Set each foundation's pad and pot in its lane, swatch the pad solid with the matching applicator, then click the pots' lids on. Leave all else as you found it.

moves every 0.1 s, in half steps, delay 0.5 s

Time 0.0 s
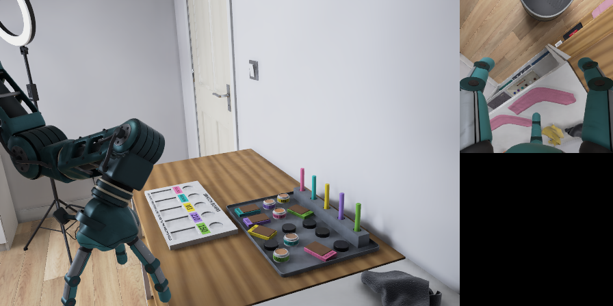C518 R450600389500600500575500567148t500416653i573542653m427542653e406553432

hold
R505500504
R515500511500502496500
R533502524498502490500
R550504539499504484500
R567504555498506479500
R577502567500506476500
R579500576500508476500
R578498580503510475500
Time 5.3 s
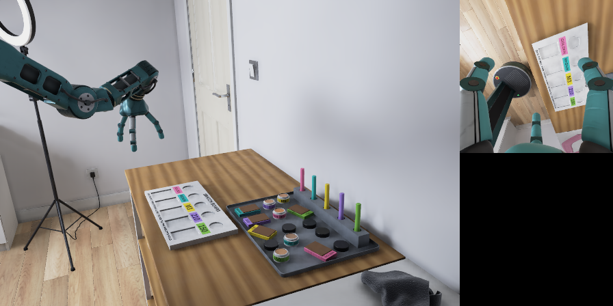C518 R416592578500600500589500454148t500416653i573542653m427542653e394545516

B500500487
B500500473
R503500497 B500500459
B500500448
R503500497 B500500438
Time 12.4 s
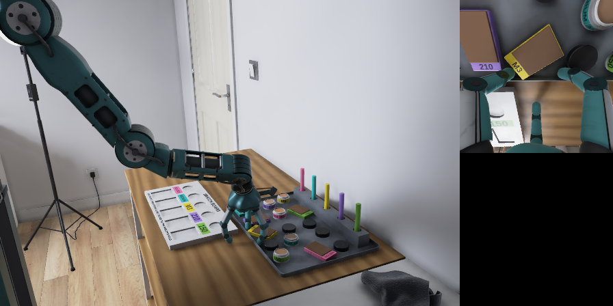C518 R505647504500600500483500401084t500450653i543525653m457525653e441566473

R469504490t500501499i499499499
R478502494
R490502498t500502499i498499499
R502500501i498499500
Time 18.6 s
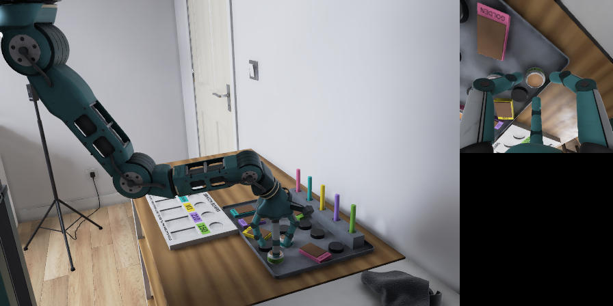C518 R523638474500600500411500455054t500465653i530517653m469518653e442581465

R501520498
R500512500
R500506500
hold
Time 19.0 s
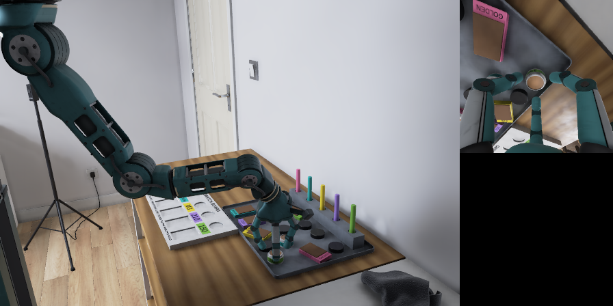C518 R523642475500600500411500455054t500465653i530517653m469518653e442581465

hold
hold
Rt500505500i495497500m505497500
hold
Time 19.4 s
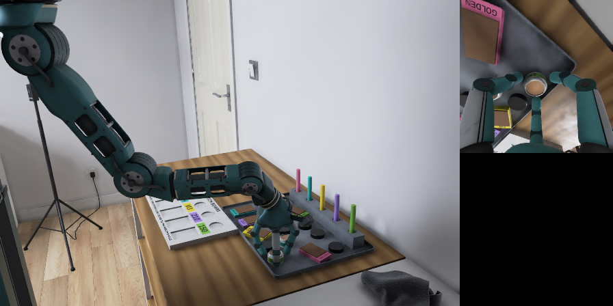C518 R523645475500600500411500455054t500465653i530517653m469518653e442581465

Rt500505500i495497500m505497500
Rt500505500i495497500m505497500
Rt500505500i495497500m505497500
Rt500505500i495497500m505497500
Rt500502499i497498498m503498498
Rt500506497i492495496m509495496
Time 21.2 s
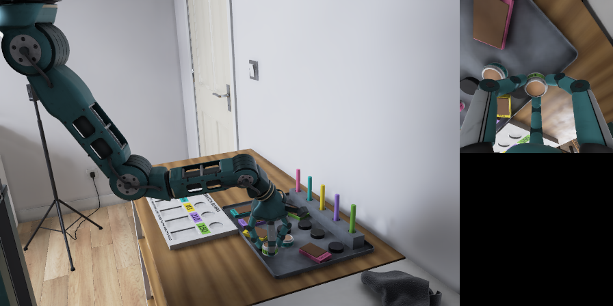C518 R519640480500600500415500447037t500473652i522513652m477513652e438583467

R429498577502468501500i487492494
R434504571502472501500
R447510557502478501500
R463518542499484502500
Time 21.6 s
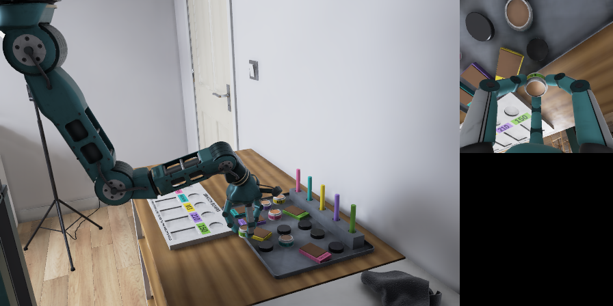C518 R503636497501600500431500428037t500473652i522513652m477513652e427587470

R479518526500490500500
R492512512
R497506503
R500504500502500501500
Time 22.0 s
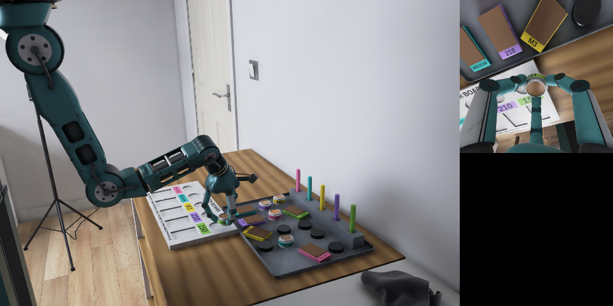C518 R487636514500600500451500413036t500473652i522513652m477513652e418590473

hold
hold
hold
R500502500
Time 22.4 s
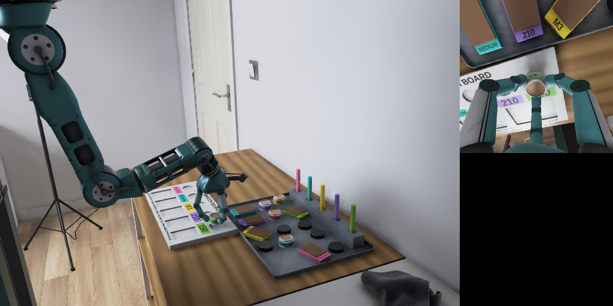C518 R483639519500600500457500410036t500473652i522513652m477513652e417590473

R498506499
R498510499
R498514499
R500512500498500499500
R500510500
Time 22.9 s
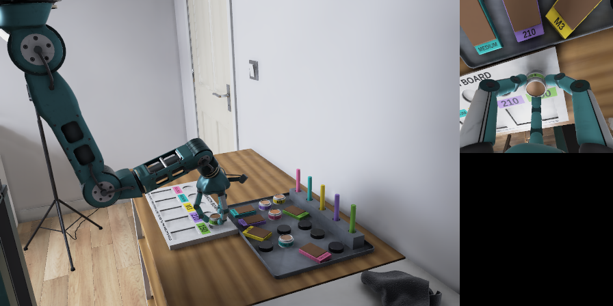C518 R483640519500600501457500410036t500473652i522513652m477513652e417590473

hold
R500504500
hold
hold
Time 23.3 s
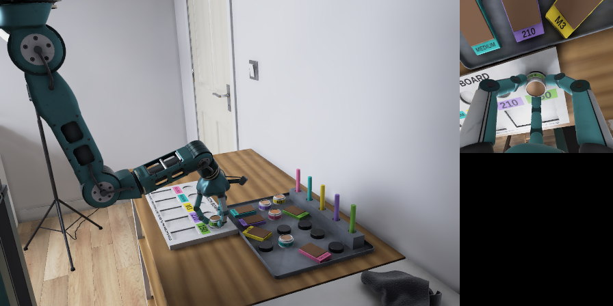C518 R482642519500600500457500410036t500473652i522513652m477513652e416590473

Rt500509497i490494496m510493495
R500500500500498500500t500503499i497498499m504498499
Rt500499500i501500500m499500500
R500498500t500499500i501501500
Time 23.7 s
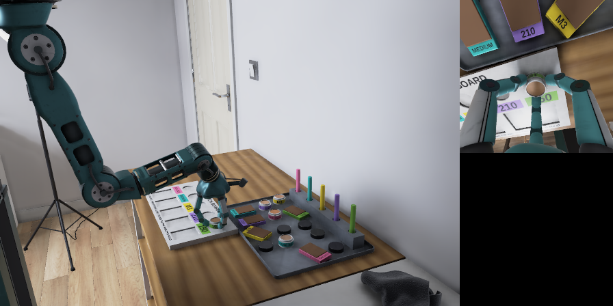C518 R483643519500600500457500410036t500473652i522513652m477513652e416590473

R500486500t500498500i501501500m498501500
R505474498500496500500t500498500i502501500m498501500
R527466490500484500500t500494500i505503500m494503500
R549464479499472502500t500489500i510506500m490506500
R570472473499466502500i510506500
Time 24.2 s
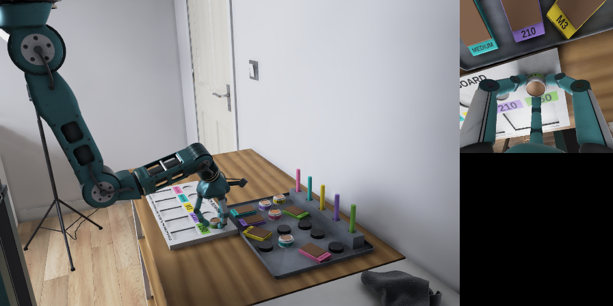C518 R483643519500600500457500410039t500471652i524514652m476514653e416590473

R578484470500464500500
R581492469500464500500
R579496468500464500500
R573502470500466500500
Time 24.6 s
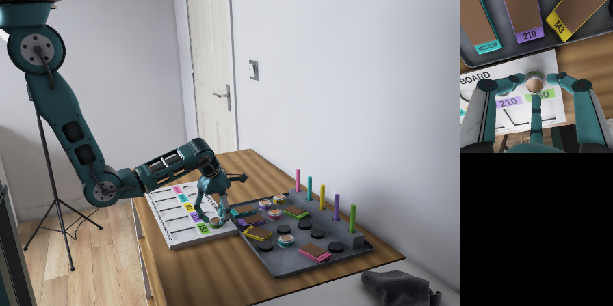C518 R486638518500600500464500407048t500467652i527515652m472516653e422588474

R563506474500470500500
R549512481500478500500
R533516487501486498500
R516514494501492498500
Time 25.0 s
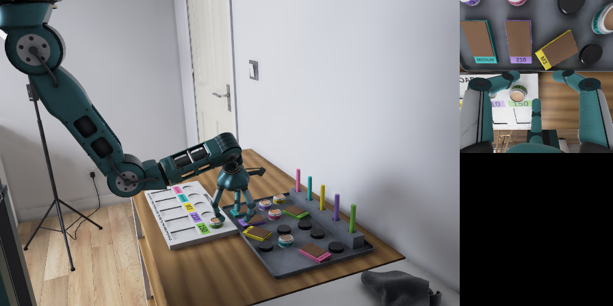C518 R502634511500600500490500401065t500459652i535520653m465520653e440581476

R505510498
hold
hold
hold
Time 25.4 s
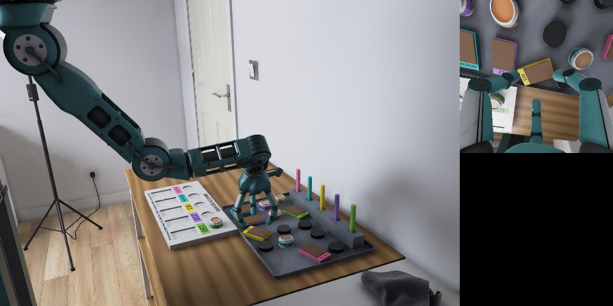C518 R514636507499600500508500400065t500459652i536521653m465520653e451574475

R501506503498502499500
R503514503498504499500
R503524503500504500500
R503532503500504500500
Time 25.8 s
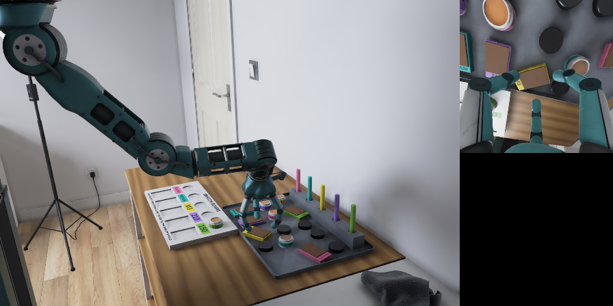C518 R516638506500600500512500401065t500459652i536521653m465520653e454572475

R501530503
R500522500
R500514500
R500508500500500500500
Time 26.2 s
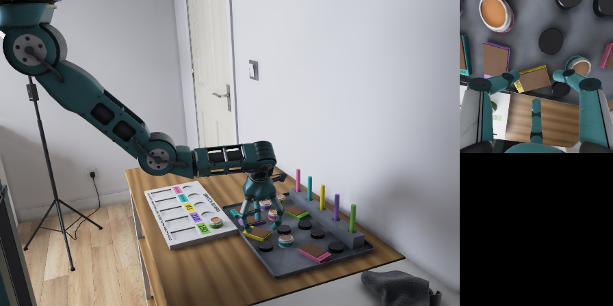C518 R516641506500600499510499400065t500459652i536521653m465520653e454571476

hold
R500500500
hold
hold
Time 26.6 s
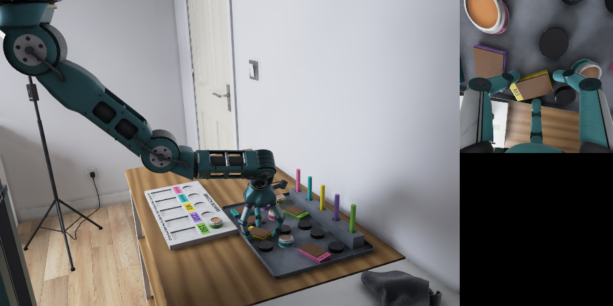C518 R516646507500600499509499400065t500459652i536521653m465520653e455570476

Rt500505500i496497500m505497500
hold
Rt500505500i496497500
Rt500505500i496497500m505497500
Rt500505500i496497500m505497500
Rt500499500i496497500m501500500
Rt500503499i497498499m504497498
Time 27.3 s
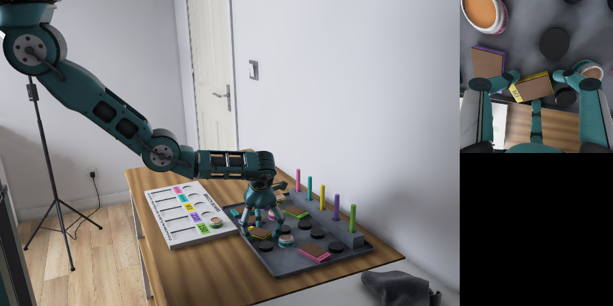C518 R516646507500600499509499400064t500460652i535520653m465520653e456570476

Rt500508498i491495497m511494496
Rt500514496i485492494m517490493
Rt500515495i484491493m518489493
R499492502500498500500
R497476501500494500500
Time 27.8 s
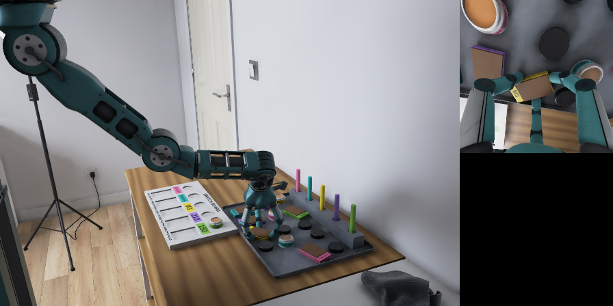C518 R516646507500600499509499400053t500464653i529517653m469518653e456570476

R482460511500486500500t500513496i486492495
R457448526500476500500
R432450541500466500500
R415466551499462502500
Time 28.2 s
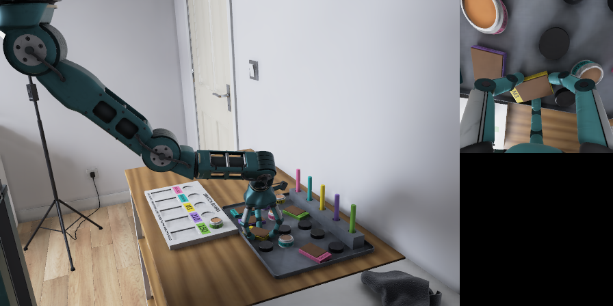C518 R516646507500600499509499400049t500467652i528516652m471517652e456570476

R405484557499462502500
R404494559499462502500
R404500559501462503500
R404502559502462501500
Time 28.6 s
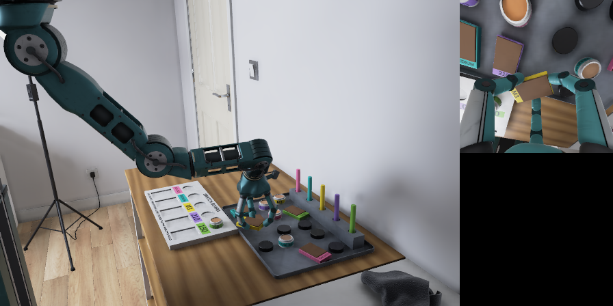C518 R508636512501600499525499403049t500467652i528516652m471517652e449575478

R404502559500462500500
R404500559500462500500
R404500559499462502500
R405504557501462503500
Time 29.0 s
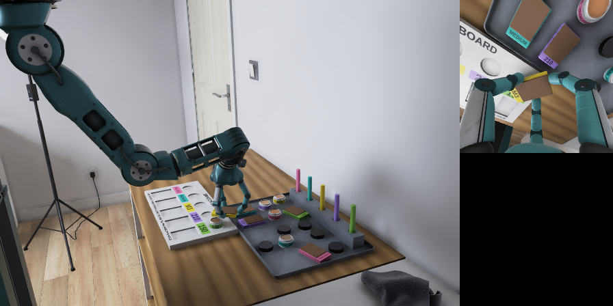C518 R488634524500600499551499414049t500467652i528516652m471517652e437581482

R411508554501464503500
R420512549502468501500
R435516540500474500500m517489494
R453520529500482500500m517489494
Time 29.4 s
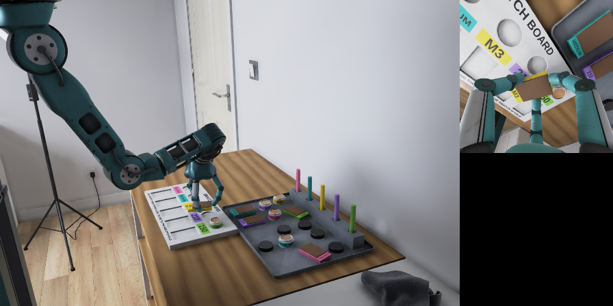C518 R470634535501600499571499429049t500467652i528516652m471517652e430584484

R475518517501490503500m517489494
R490514508m517489493
Rm517488493
R500502500m517488493
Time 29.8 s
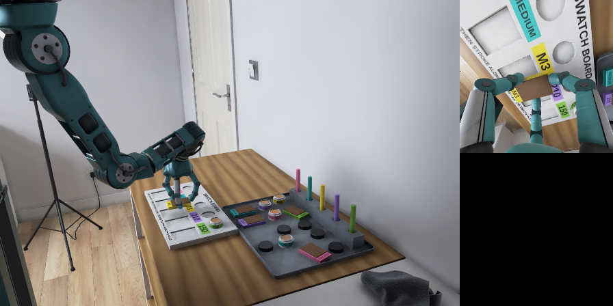C518 R451637547501600499587499451049t500467652i528516652m471517652e422585489

Rm517488493
Rm517488493
Rm517488493
Rm517488493
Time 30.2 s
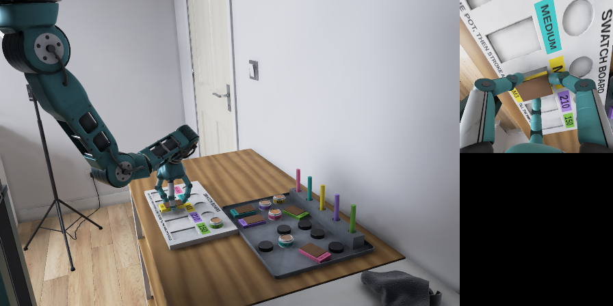C518 R447640549500600499589500455049t500467652i528516652m471517652e421585490

Rm517488493
R500502500m517488493
R502504501500502500500m516488493
R502506501m516488493
R502510501500502500500m516488493
R502512501501502498500m516488493
R502512501m516488493
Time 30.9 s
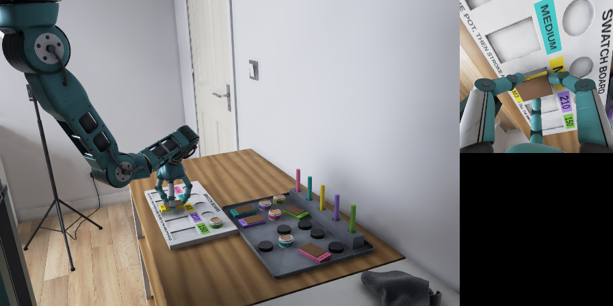C518 R447640549500600500589500455049t500467652i528516652m471517652e421585490

R500508500m516488493
Rm516488493
Rm516488494
R500502500m516488494
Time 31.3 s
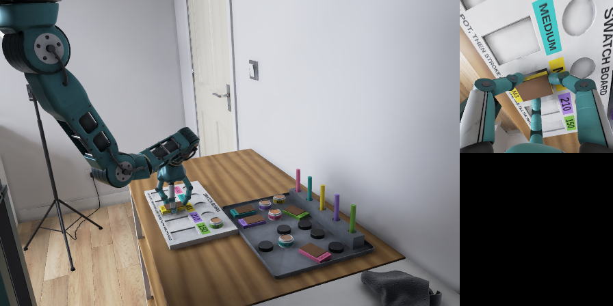C518 R448642549501600500588499453049t500467652i528516652m471517652e421585490

Rm516488494
Rm516488494
Rm516488494
Rt500507498i493496498m508494497
R500502500500502500500t500499500i499500500m501500500
Ri501500500m499500500
Rt500499500i501501500m499501500
R500494500500502500500t500499500i502501500m499501500
R501482498t500498500i502501500m498501500
R512470492500510500500t500494500i505503500m495503500
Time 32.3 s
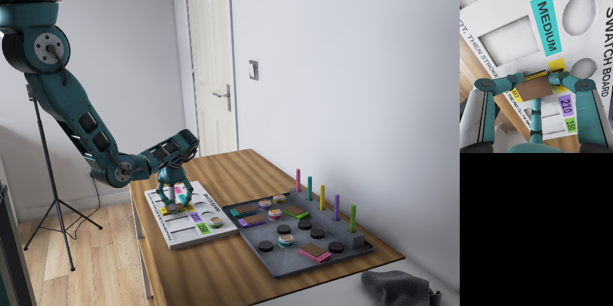C518 R448643549501600500588499453050t500467652i528516652m471517652e421585490

R532464478500524500500i505503500
R551466466500534500500
R561474458499538502500t500499500m499501500
R565482455499538502500
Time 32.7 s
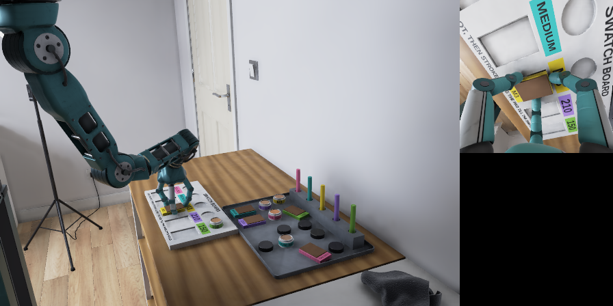C518 R448642549501600500588499452054t500464652i530517652m469518652e421585490

R567486456500540500500
R566488458501540498500
R567488456501538498500
R567490456498538499500
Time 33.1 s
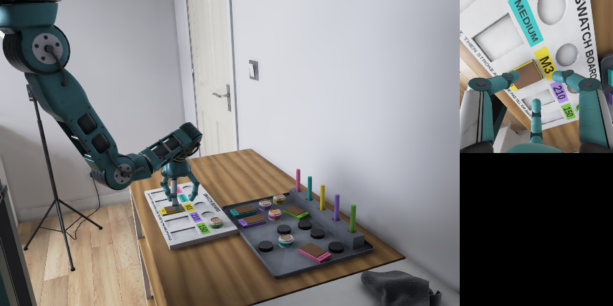C518 R454636545501600500580499440065t500459652i534520652m464521652e422586488

R569490457498540499500
R569490457500540500500
R567490456500540500500
R567490456498540499500
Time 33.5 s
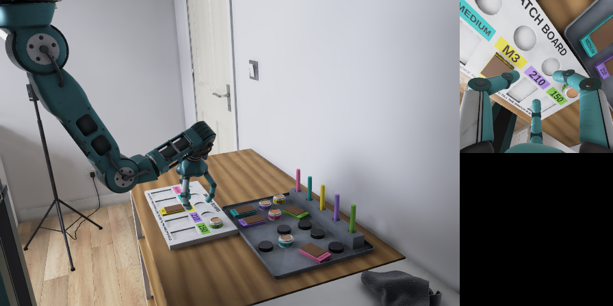C518 R469632535500600500556500417066t500459652i535520652m464521652e426586483

R567490456499538497500
R567490456501538498500
R568490454500540500500
R569490457498540499500
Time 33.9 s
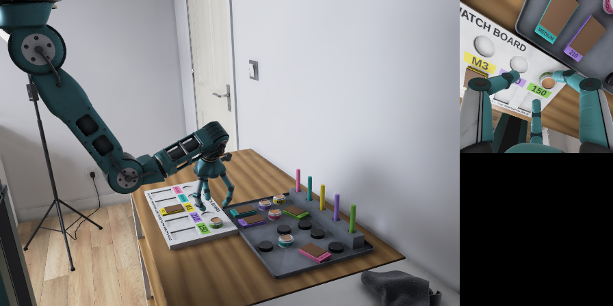C518 R482631527500600500534500406066t500459652i535520652m464521652e430585480

R569490457498540499500
R567490456501538498500
R567490456501538498500
R567490456498540499500
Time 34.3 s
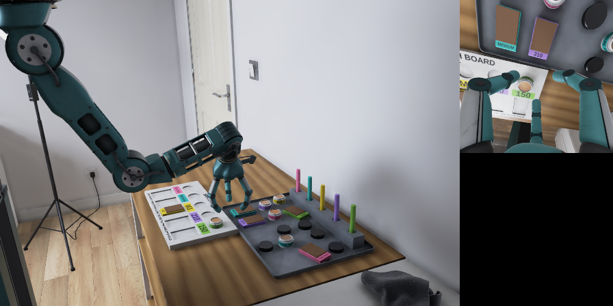C518 R498628516500600500502500400066t500459652i535520652m464521652e438582477

R569490457498540499500
R563490459501536498500
R557492463501534498500
R548492467498528499500
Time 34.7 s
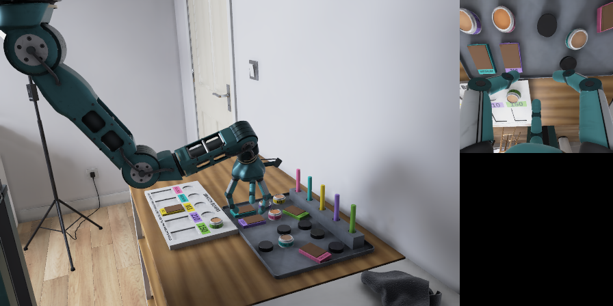C518 R511626508499600500476500403066t500459652i535520652m464521652e443579475

R538494476498522499500
R525496485501514498500
R512498492501508498500
hold
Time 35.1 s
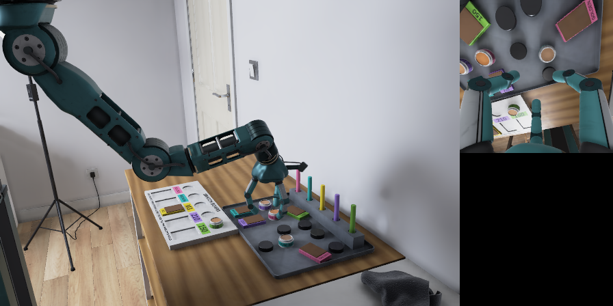C518 R526624498499600500447500415066t500459652i535520652m464521652e453573472

hold
hold
R500500500
R500510500e502508501
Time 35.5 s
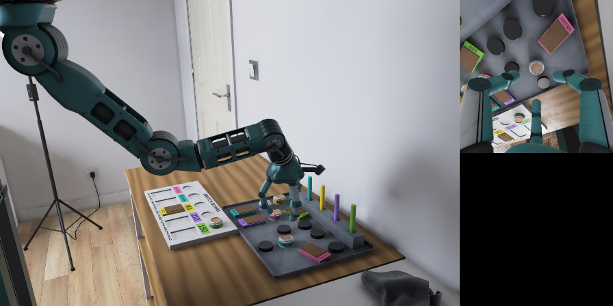C518 R533623493500600500435500424066t500459652i535520652m464521652e457570472

R500526500e502524501
R500542500e502538501
R500550500e502542501
R500548500e502540501
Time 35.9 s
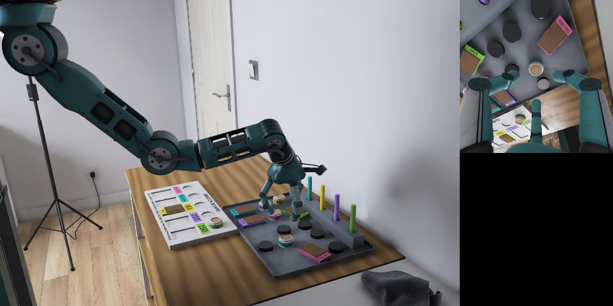C518 R533623493500600500435500424066t500459652i535520652m464521652e457570472

R500540500e500538500
R500532500e502538501
R500518500e502534501
R500506500
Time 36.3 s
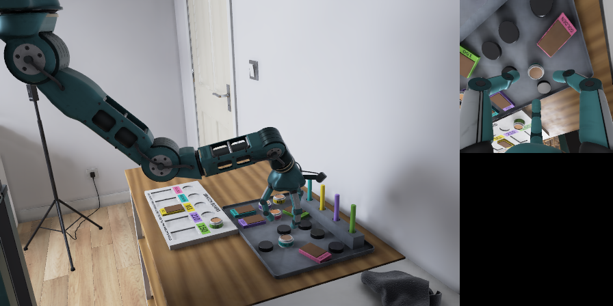C518 R533630493500600500435500424066t500459652i535520652m464521652e457574472

hold
hold
hold
hold
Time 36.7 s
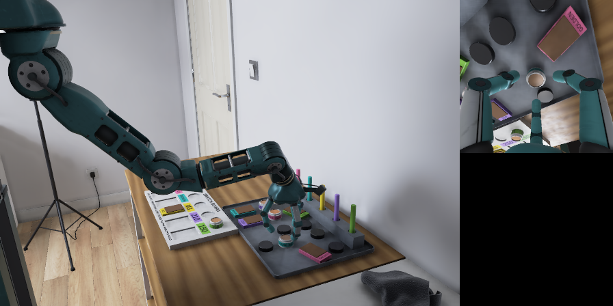C518 R533638493500600500435500424066t500459652i535520652m464521652e457582472

R500504500499504502500t500505500i496498500m504498500
R498508499499510502500
R497514501500516500500t500505500m504498500
R496522500500520500500i498499500m503498500
R496524500500514500500t500506498i492495498m509495497
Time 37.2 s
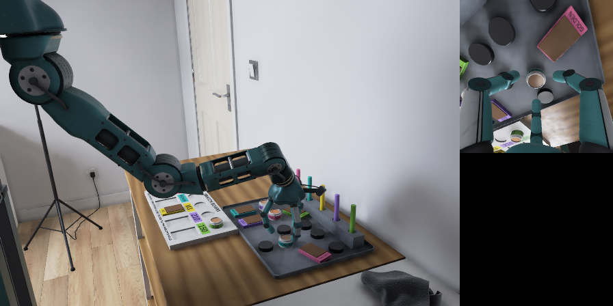C518 R534638493500600500435500424066t500459652i535520652m464521652e457585472

R498522499t500502500i498499500m502499500
R500518500t500499501i501500501m499500501
R500514500t500497501
hold
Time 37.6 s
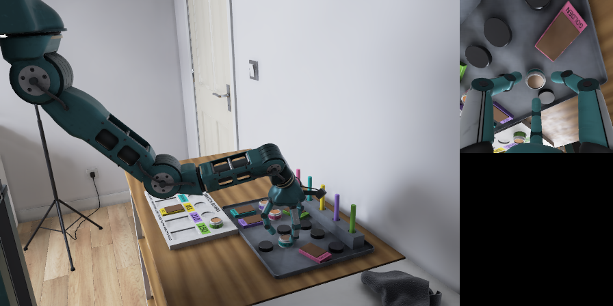C518 R533640493499600500429499430057t500464652i532518652m468519652e455586472

R500502500
hold
hold
R500500500t500505500i495497500m505497500
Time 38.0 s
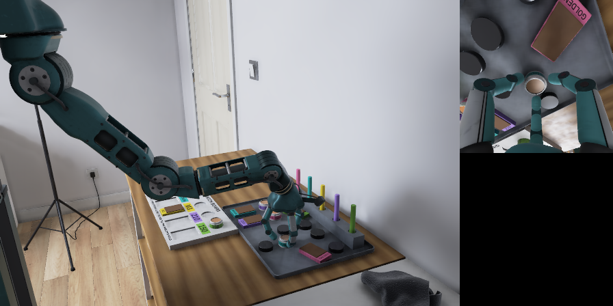C518 R533645493499600500426499433052t500466652i529517652m471517652e455586472

hold
Rt500505500m505497500
R500500500500502500500t500505500i495497500m505497500
Rt500505500i495497500m505497500
Rt500505500i495497500m505497500
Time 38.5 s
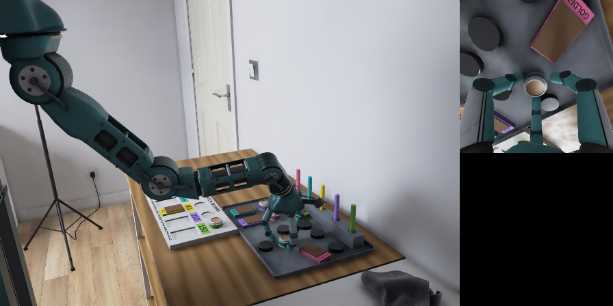C518 R533645493499600500426499433052t500465652i530517653m470517653e455586472

Rt500501499i498499499m503498498
Rt500505498i493496497m508495496
Rt500510496i488493494m513492494
Rt500512495i486492493m515491493
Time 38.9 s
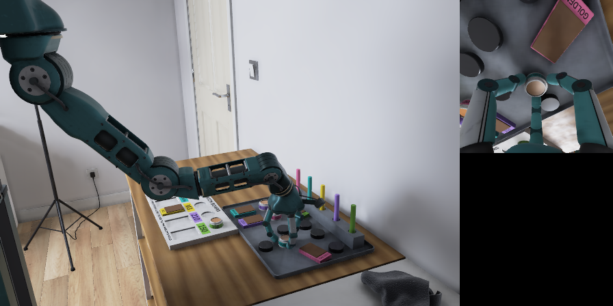C518 R533645493499600500425499434041t500471653i524514653m476514653e455586472

R497494503500498500500t500511496
R492480507500496500500
R479470526500492500500
R457468550500488500500i487492494
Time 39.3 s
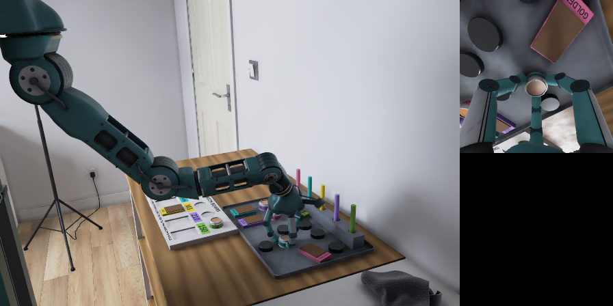C518 R533645493499600500425499434037t500472652i523513652m477513653e455586472

R436476572500484500500
R427484581500482500500
R426490585500480500500
R427492587499480502500
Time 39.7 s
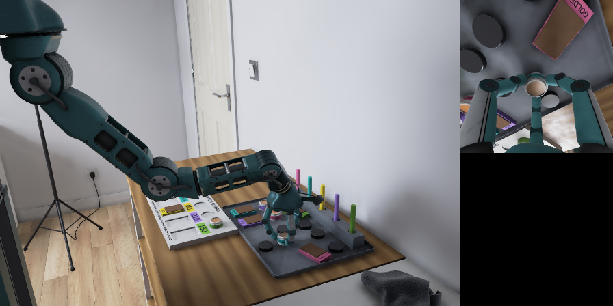C518 R532643494499600500427499432037t500473652i523513652m477513652e454587472

R427494585499482502500
R426496585502482501500
R424496584502480501500
R426494585500480500500
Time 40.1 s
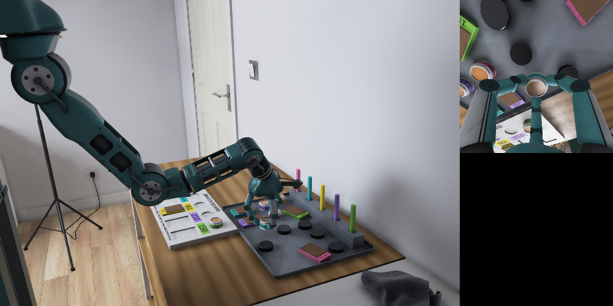C518 R518638509500600500435500424037t500473652i522513652m477513652e446592477

R427496585500480500500
R427496587501482503500
R426496585501482503500
R426494585500482500500
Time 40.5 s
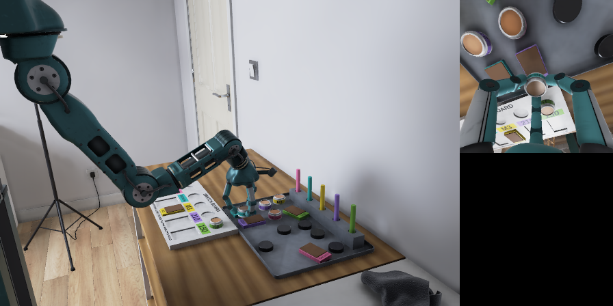C518 R503637527500600500447500415037t500473652i522513652m477513652e437596483

R426494585500480500500
R427496587502480501500
R432502581502482501500
R435508574502484501500
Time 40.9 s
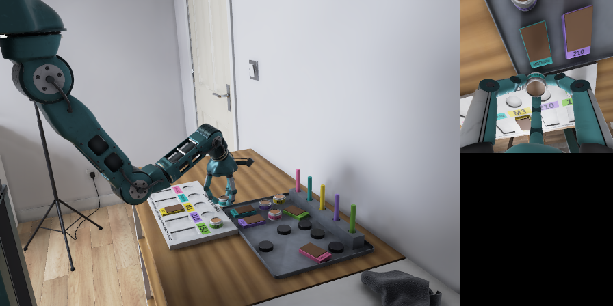C518 R485636548500600499461499408037t500473652i522513652m477513652e430597491

R446512559502486501500
R464518540500490500500
R480518524
R490512511502498501500
